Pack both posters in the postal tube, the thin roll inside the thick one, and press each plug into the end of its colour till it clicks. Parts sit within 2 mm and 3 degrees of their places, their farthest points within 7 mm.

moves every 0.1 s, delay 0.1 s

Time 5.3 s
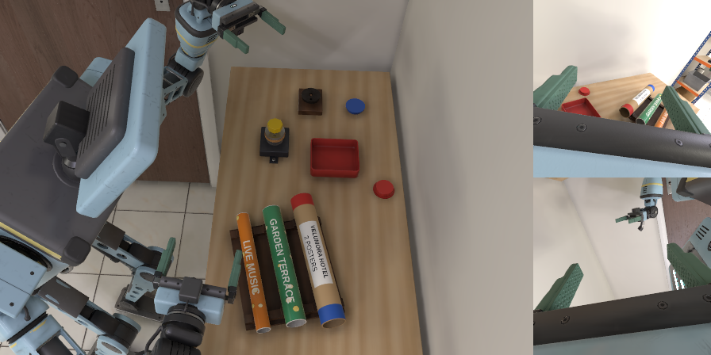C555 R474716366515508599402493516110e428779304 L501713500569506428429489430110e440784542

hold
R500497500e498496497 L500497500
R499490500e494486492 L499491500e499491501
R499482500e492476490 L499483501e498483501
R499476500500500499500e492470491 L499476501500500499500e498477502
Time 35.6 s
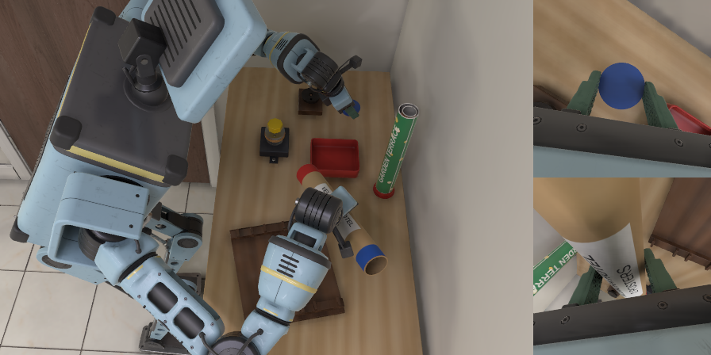C555 R543752411532584545433553448052e493737327 L562779508549585521532505405054e489753554

R515446525489486483500 L502488493e508488498
R514446525489487484500 L501492495500501500500
R513445525489487484500 L501495497
R513447525488486484500
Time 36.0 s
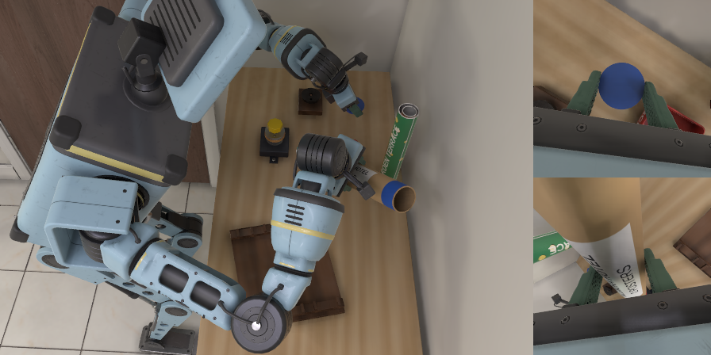C555 R549731420542582538457555429052e501725337 L563774506548585521530506405054e492750553

R514446526488486483500
R515446526488486483500
R517446526488486483500
R519446526488486483500
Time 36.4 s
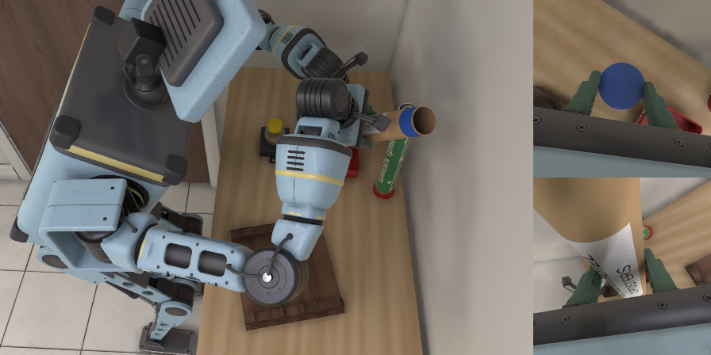C555 R555708431554577534487548413052e506708351 L563774505549585521530506405054e492750553

R521448527488485482500
R524450527488485482500
R529454526487485482500
R533460525487485482500
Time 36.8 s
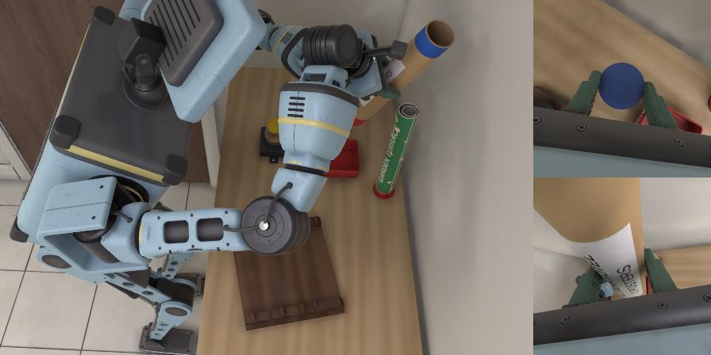C555 R565682445567566534521527406052e505689369 L563774505549585521530506405054e492750553

R534472522489487484500
R531484516491490486500
R523497510494493490500
R514504505496495493500
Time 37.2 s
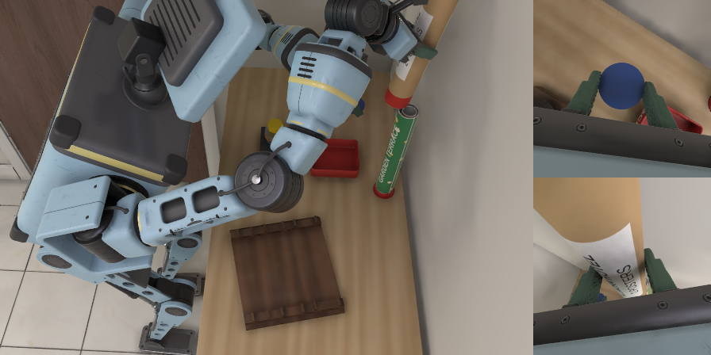C555 R577672453573558536540506408052e503685380 L563774505549585521530506405054e492750553

R506505502
R502502500500499499500
hold
hold
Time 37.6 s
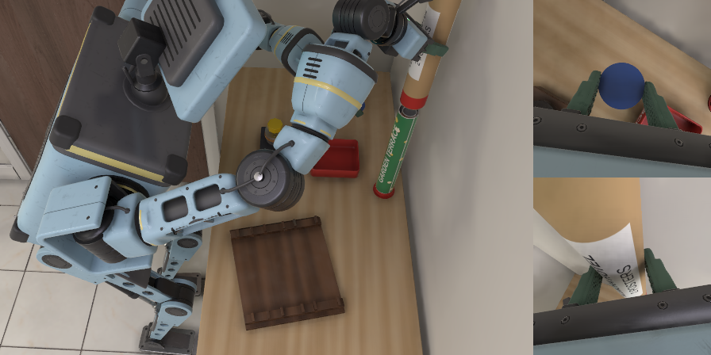C555 R581673454575554537544500410052e503686380 L563774505549585521530506405054e492750553

R498505497
R497509495
R498511495
R499510498
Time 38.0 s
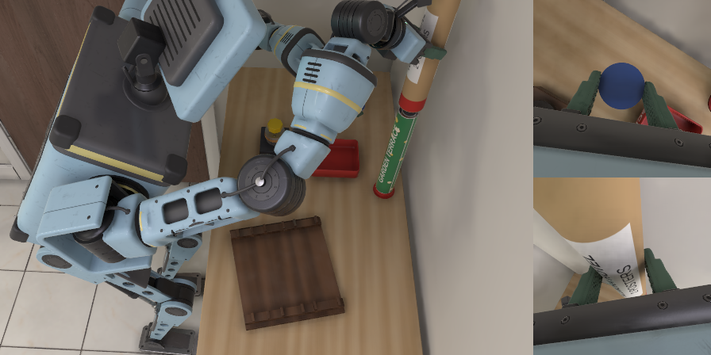C555 R581676453575554537544500410052e505688377 L563774505549585521530506405054e492750553

R499509500
R500508500
R500507500
R500506500
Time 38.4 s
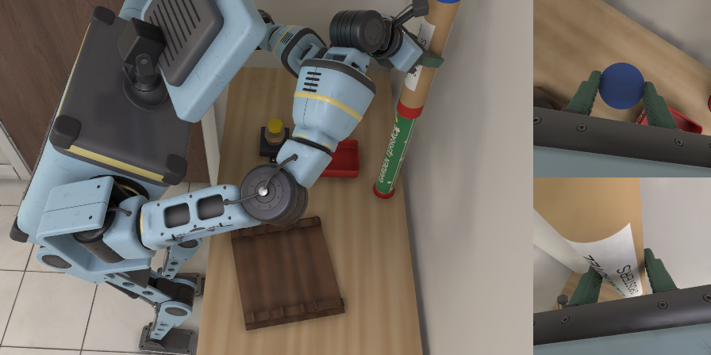C555 R580679453575554537544500410052e505690375 L563774505549585521530506405054e492750553

R499504500
hold
hold
hold
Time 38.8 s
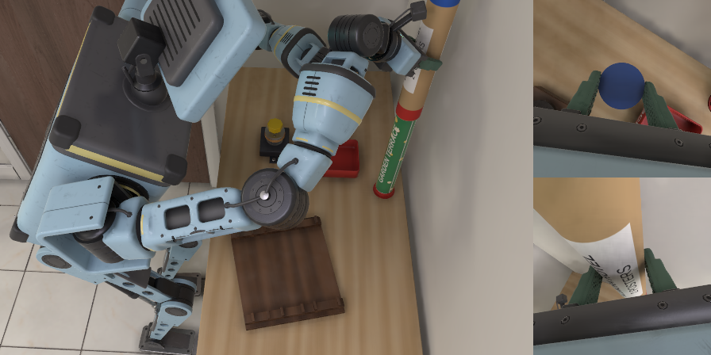C555 R580681453575554538544500410052e506691374 L563774505549585521530506405054e492750553

R501499500
R501497500
R500497501
R500498502501500499500
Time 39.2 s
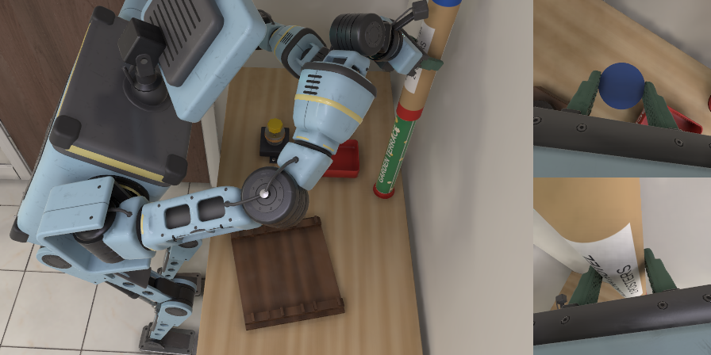C555 R581680453575554537544500410052e506691375 L563774505549585521530506405054e492750553

R500501501
R500504500
R500505500
R500505500
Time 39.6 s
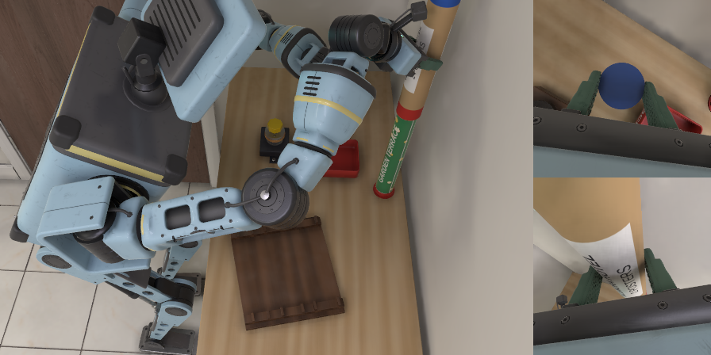C555 R580681453576553538544501410052e506691374 L563774505549585521530506405054e492750553

R500503500
hold
hold
R500508500
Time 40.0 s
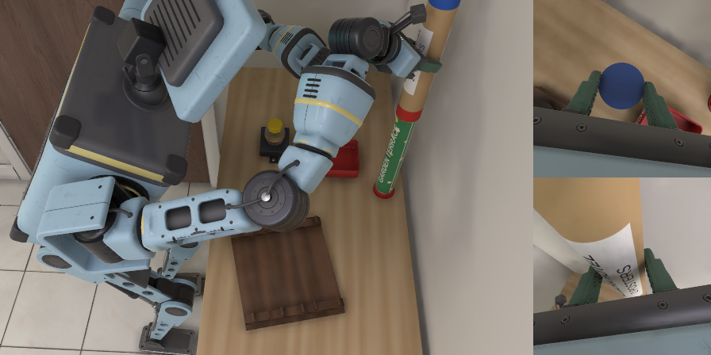C555 R580682453576553538544501410052e506692374 L563774505549585521530506405054e492750553

R500517500
R500529500
R500537500
R500545500
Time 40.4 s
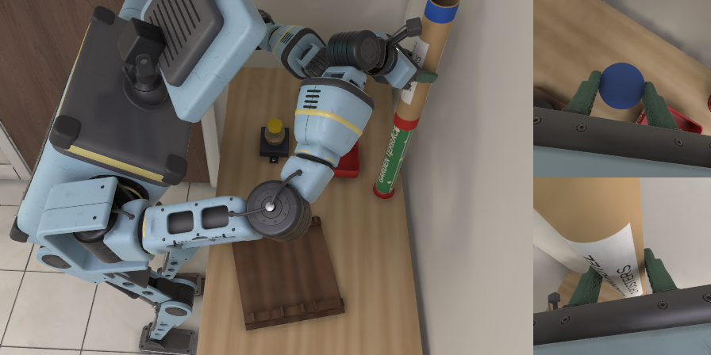C555 R580692453576553538544501410052e507696371 L563774505549585521530506405054e492750553

R500548500e506532488
R500551499e505533489 Le500501500
R500550500
R500550500
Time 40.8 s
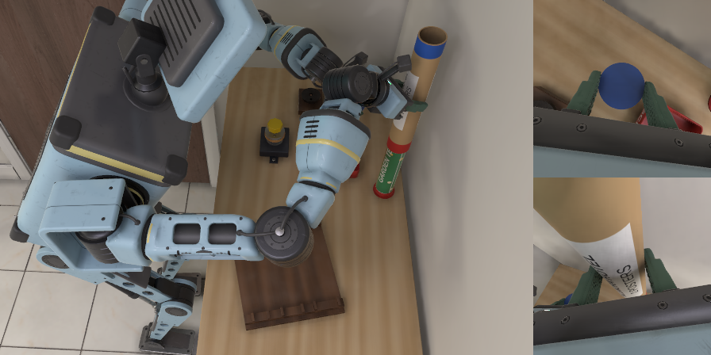C555 R581716453576553538544501410052e510712365 L563774505549585521530506405054e492750553

R500551500
R500551500
R500549499
R499545500
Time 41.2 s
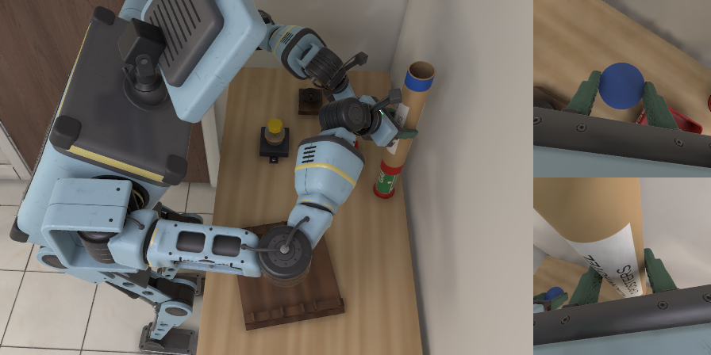C555 R581735453576553538544501410052e510721363 L563774505549585521530506405054e492750553

R499540500
R500529500
R500519500
R500509500
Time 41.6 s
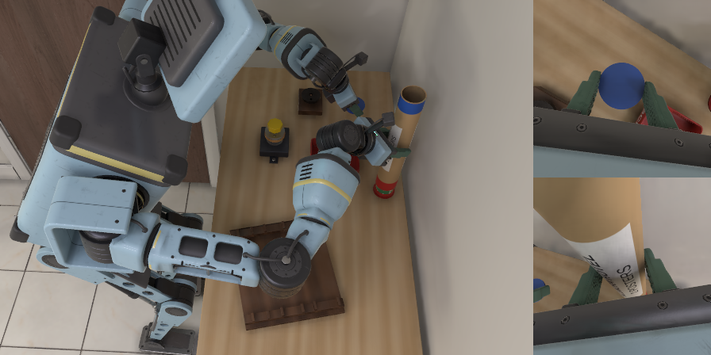C555 R581751453576553538544501410052e509730361 L563774505549585521530506405054e492750553

hold
hold
R500504500
R501508500
R501511500
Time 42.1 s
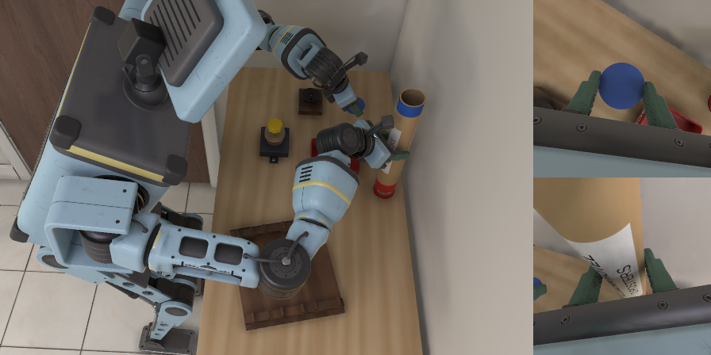C555 R581753453576553537544501410052e509732361 L563774505549585521530506405054e492750553

R500510500
R500510500
R500511500500500500527 L500499499
L501495496500501500500
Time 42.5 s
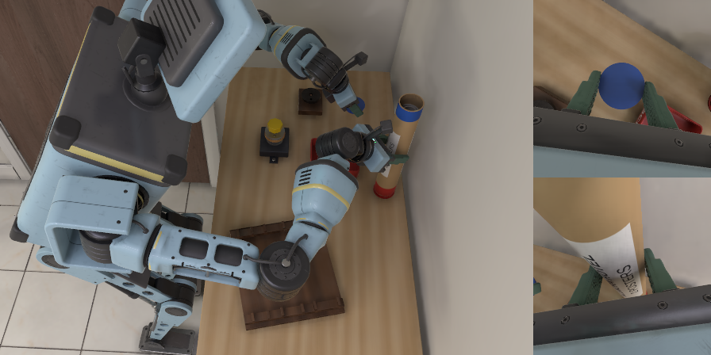C555 R581756453576553538544501410052e509734361 L563774505549585521530506405054e492750553

R501504500 L502489491500502500500e507489497
R494495497 L500479484500503500500e512481495
R487491493 L499471478499504500500e515476493
R480485489 L499463473499506500500e517471490
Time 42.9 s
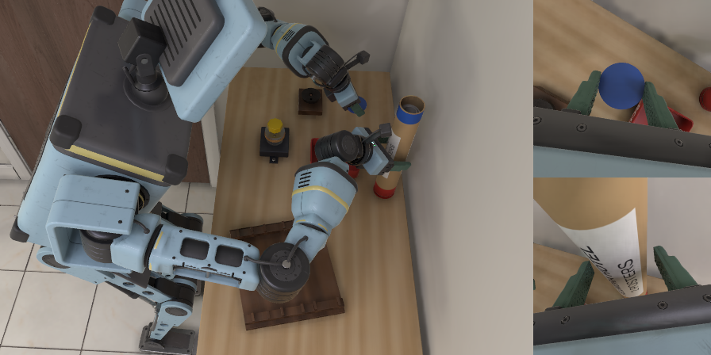C555 R580758452576554537544501410079e509735361 L563769501549585519527506404054e495745551

R473481486 L499457470499507500500e518465487
R465480482 L498454468499508501500e517460487
R459483479 L497454468499508501500e515454486
R461488480 L497453467499508500500e512451484
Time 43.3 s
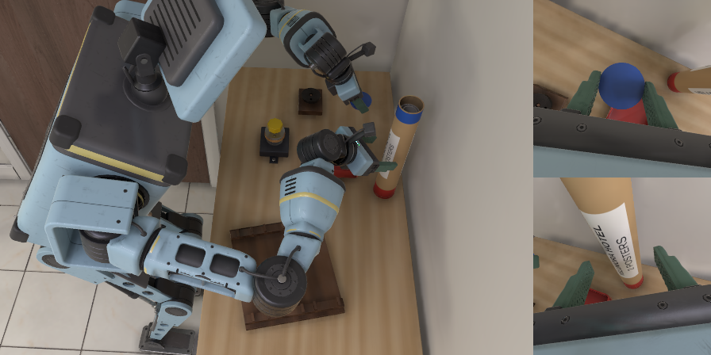C555 R566750445576553537544501410079e506731349 L562749487551585512516504401054e504725545

R466493483 L498453467499509500500e509456483
R475497488 L499454467498509500500e508460479
R484499492 L501455466498509500500e506462476
R492499496 L504456464498508499500e506466472
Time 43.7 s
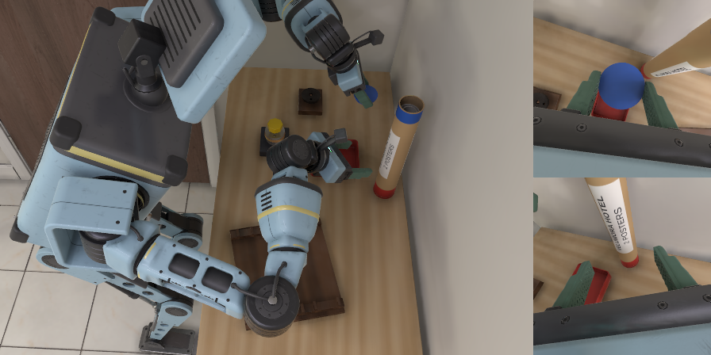C555 R553747439576553537544501410079e503731342 L561728472552586504503502400054e507707536

L507461464499508499500e507475468
L510470468499508499500
L513477473499506499500
L513487482499504499500
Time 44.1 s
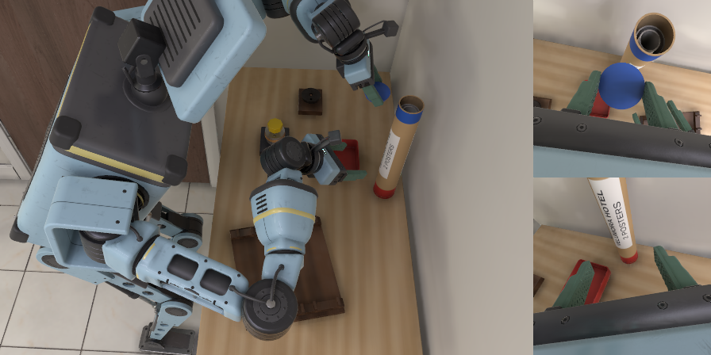C555 R552747438576554537544501410079e503731341 L564714459552585497492501400054e509700525

L511495489499503499500
L507499495
hold
hold
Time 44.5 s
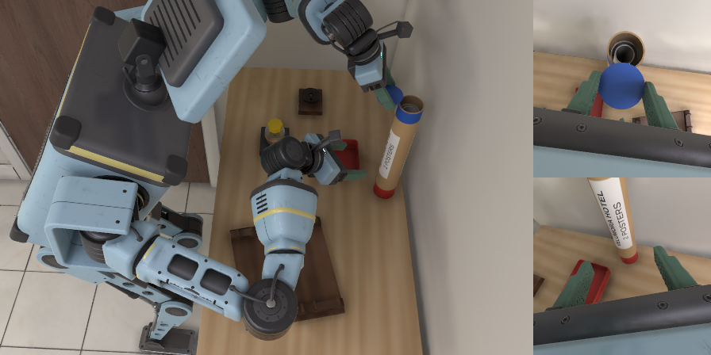C555 R552747438576554537544500410079e503731342 L569710453553585494488500401054e510698519

hold
L507501500
L515501499
L521501498
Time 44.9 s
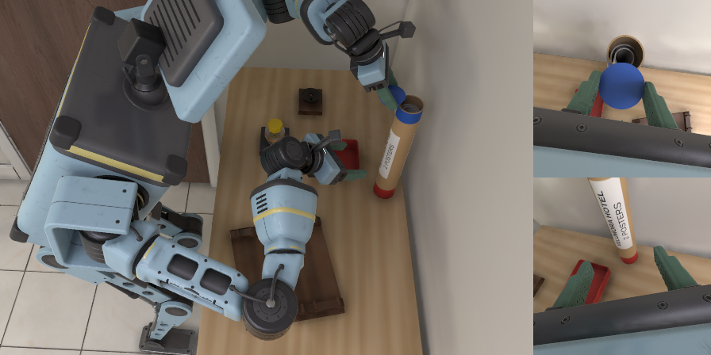C555 R552747438576554537544500410079e503731342 L572710453553585494488500401054e511698518

L523501497
L521502498
L516504498
L509507500
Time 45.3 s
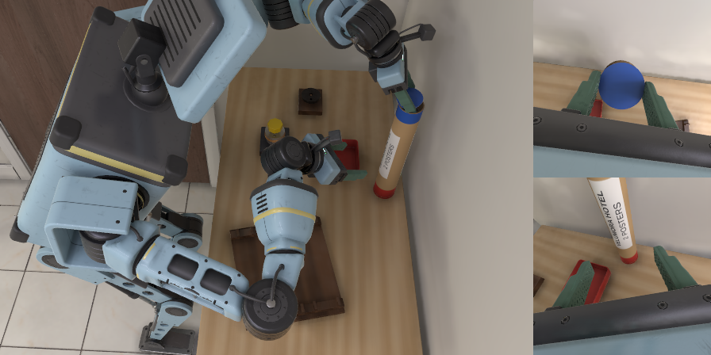C555 R552747438576554537544500410079e503731342 L580711452552585494488500401054e512698513

L503509500
L500509500
L500508500500500500513
L500507500
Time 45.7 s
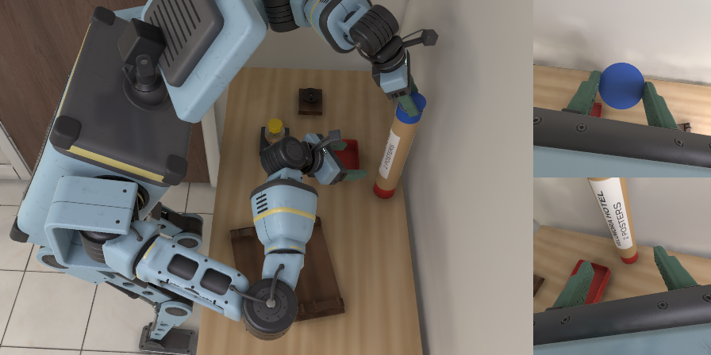C555 R552747438576554537544500410079e503731342 L581714452553584494488500401054e512699513

R501501500
hold
L499498500
L500494500
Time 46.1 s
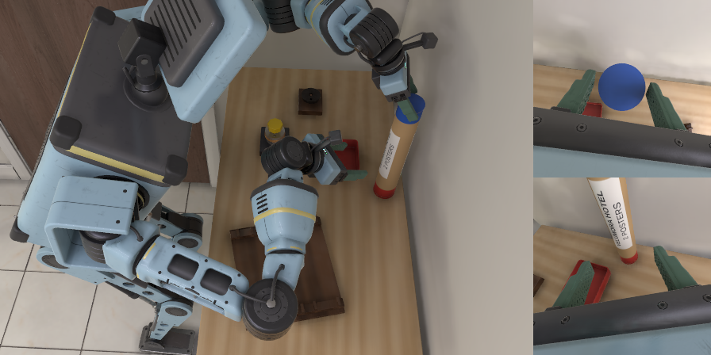C555 R552747438576554537544500410079e503731342 L581716452553585494488500401067e512700514

L500490500
L501490499
L502491499
L502494499
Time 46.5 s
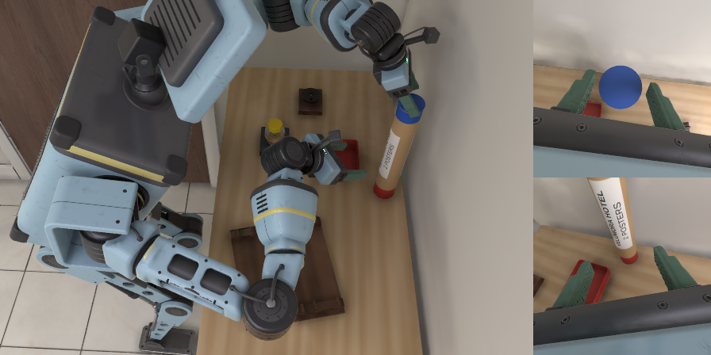C555 R552747438576554537544500410079e503731342 L582712452553585494488500401067e512698512

hold
hold
L500500501500500500460
L500500500500500500460
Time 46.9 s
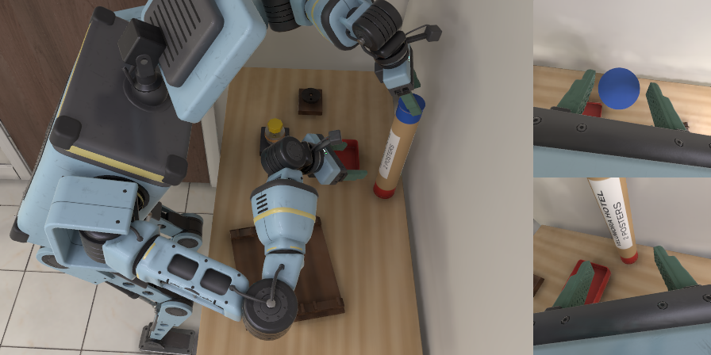C555 R552747438576554537544500410079e503731342 L582711452553585494488500401067e512697511

L500500500500500500460
L500500500500500500473
hold
hold
